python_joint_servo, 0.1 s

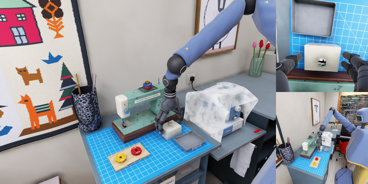R joints 130 8 -126 116 -48 24 100, 621 67 889, -1 0 -100, -7 100 0, 118, tips 0 -71 176, 15 69 178, -15 69 178. Torso joints 538. Camera -26 539 1447, 84 -38 -40, -44 -90 -7
arm.servo_j([2.271, 0.139, -2.191, 2.029, -0.836, 0.422, 1.752])
arm.gripper.move(0.118)
arm.move_thumb(0.000, -0.071, 0.176)
arm.move_index(0.015, 0.069, 0.178)
arm.move_middle(-0.015, 0.069, 0.178)
torso.move(0.538)

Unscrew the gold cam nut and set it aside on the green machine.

arm.servo_j([2.308, 0.148, -2.179, 2.026, -0.841, 0.465, 1.754])
arm.gripper.move(0.116)
arm.move_thumb(0.000, -0.069, 0.176)
arm.move_index(0.015, 0.068, 0.178)
arm.move_middle(-0.015, 0.068, 0.178)
